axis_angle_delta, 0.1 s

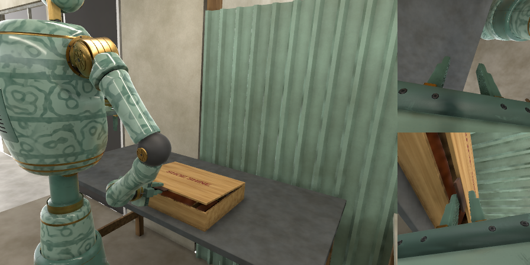R 279 -221 125, 96 9 -26, 26 4 96, 19. L 305 176 296, 0 0 -100, -100 -10 0, 50. Base. Camera -371 -969 599, 74 63 -23, 65 -76 4

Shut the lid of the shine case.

right position: -0.1 -0.1 -0.9; rotation: 0.07 -1.00 -0.02 0.9; gripper: 1.9
left position: 0.0 0.0 0.0
